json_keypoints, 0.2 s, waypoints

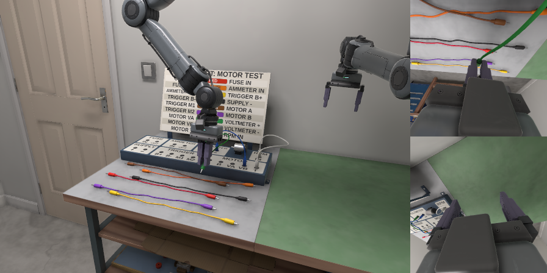R 369 -78 1121, 0 2 -100, 1 -100 -2, 94. L -59 258 977, -19 -2 -98, 10 -100 1, 11. Base. Camera -732 -156 1353, 80 49 -34, 52 -85 1
{"right": {"points": [368.5, -80.6, 1241.2, 368.2, -21.0, 1122.5, 369.8, -134.9, 1120.0]}, "left": {"points": [-36.9, 261.2, 1094.6, -57.6, 242.8, 976.8, -60.6, 273.8, 976.6]}, "base": [0.0, 0.0, 0.000]}

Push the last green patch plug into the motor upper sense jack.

{"right": {"points": [368.3, -80.5, 1240.8, 368.4, -21.7, 1121.7, 369.2, -135.7, 1120.0]}, "left": {"points": [-44.6, 255.9, 1106.7, -44.8, 244.8, 986.8, -45.9, 265.3, 986.6]}, "base": [0.2, -0.2, 0.000]}
